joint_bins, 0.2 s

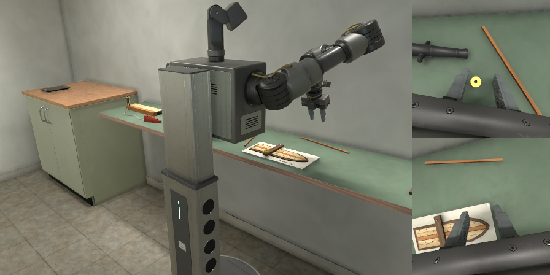R joints 119 28 -116 130 -67 -11 6, 493 -190 204, 38 2 -92, 7 -100 0, 42. L joints 81 62 -111 121 -26 -37 -73, 534 309 58, 62 -22 -76, -33 -95 0, 42. Torso joints 743. Base. Camera -844 -924 651, 63 70 -34, 74 -68 -4

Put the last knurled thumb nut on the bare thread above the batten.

128 128 128 128 128 128 128 98 127 128 128 128 129 128 127 97 128 128 128 128
